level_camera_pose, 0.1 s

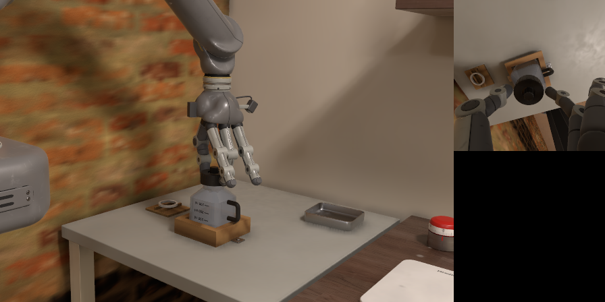R -18 277 1069, 0 100 0, 49 0 -87, 65, tips 0 -46 176, 30 120 161, 0 42 178, -30 124 158. Base. Camera 420, 1 21 98, 100 -3 0
R495569517500600500549500413065t500500500i500500500m500500500r500500500 B500500500

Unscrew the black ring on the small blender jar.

R495569517500600500505500400066t500501500i500504496m500502500r500501500
